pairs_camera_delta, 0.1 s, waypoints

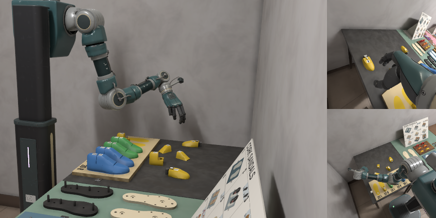R 73 50 1608, 14 95 29, 43 21 -88, 57, tips 15 11 124, 24 82 126, 6 83 125, -10 40 66, -21 39 59. Base. Camera 511, 4 -98 -21

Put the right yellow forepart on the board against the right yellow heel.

position x=+55 y=+11 z=-20 rotation rx=+0.0 ry=+23.7 rz=+1.2 grip=-1 thumb thumb_x=+0 thumb_y=+0 thumb_z=+0 index index_x=+0 index_y=+0 index_z=+0 middle middle_x=+0 middle_y=+0 middle_z=+0 ring ring_x=+0 ring_y=+0 ring_z=+0 little little_x=+0 little_y=+0 little_z=+0 | base forward=+0 left=+0 turn_left=+0.0
